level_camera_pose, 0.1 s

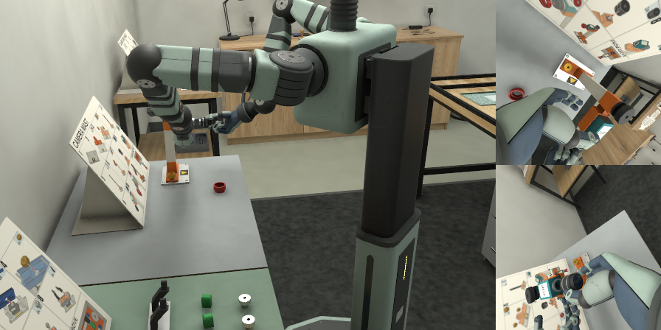R -146 529 1483, -99 -3 -14, -10 86 50, 13, tips 12 21 104, 12 56 105, 6 38 52, -9 36 47. L -221 526 1430, -4 -1 100, 3 -100 0, 54, tips 13 -6 104, 20 -72 105, 5 -73 105, -8 -34 55. Base. Camera 710, -1 42 91, 100 3 0
R463632621401497486490586550013t500500500i500500500m500500500r500500500 L445631607496499600503400500054t500500500i500500500m500500500r500500500 B500500500

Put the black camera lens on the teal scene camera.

R463632621401497486490586550000t501513496i502485496 L446632612496499600503400500054r500500499
